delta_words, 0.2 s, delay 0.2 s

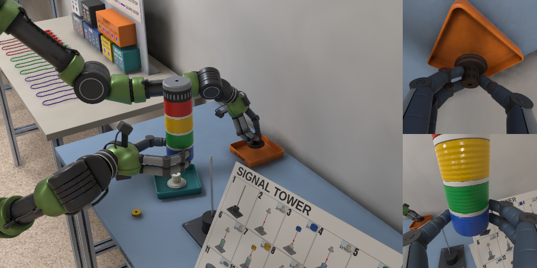R -67 582 939, 93 9 37, 37 -1 -93, 49, tips 0 -34 145, 12 33 146, -12 33 146. L 143 858 1458, 47 84 -28, 48 2 88, 17, tips 0 19 145, 12 -17 146, -12 -13 146. Base. Camera 923, -2 50 87, 100 3 0

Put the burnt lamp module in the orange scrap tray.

R right 0 close 15t500526493i500478494m500478494 L right 2 down 20 near 1 tipaway 2 tipleft 4 close 16t500491497i500505498m500510496 B500500500
